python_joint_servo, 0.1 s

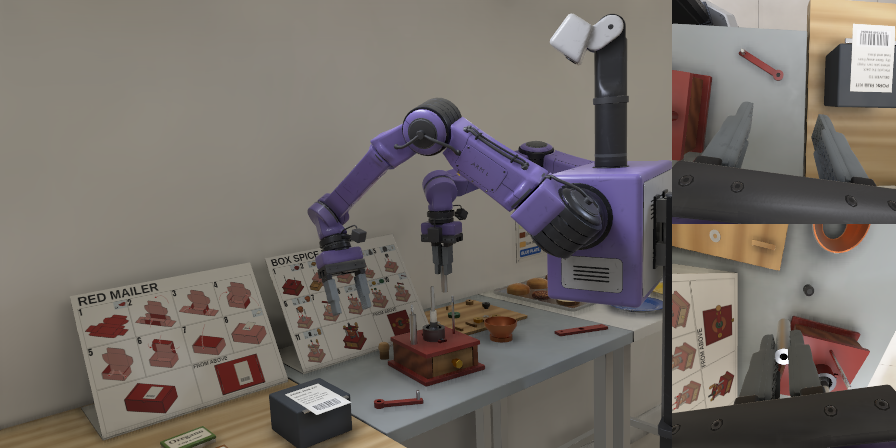R joints 107 28 75 101 75 97 131, 467 -55 204, -1 0 -100, -100 0 1, 15. L joints 136 12 8 84 1 -91 11, 498 311 200, -36 18 -91, 46 89 0, 60. Torso joints 830. Base. Camera -265 1341 568, 60 -79 -15, -80 -60 -7
right.servo_j([1.875, 0.487, 1.311, 1.768, 1.301, 1.699, 2.280])
right.gripper.move(0.015)
left.servo_j([2.369, 0.216, 0.139, 1.471, 0.020, -1.588, 0.195])
left.gripper.move(0.060)
torso.move(0.830)
base.move(0.000, 0.000, 0.000)

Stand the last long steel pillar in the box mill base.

right.servo_j([1.899, 0.375, 1.370, 1.783, 1.328, 1.733, 2.353])
right.gripper.move(0.000)
left.servo_j([2.370, 0.217, 0.139, 1.472, 0.020, -1.587, 0.194])
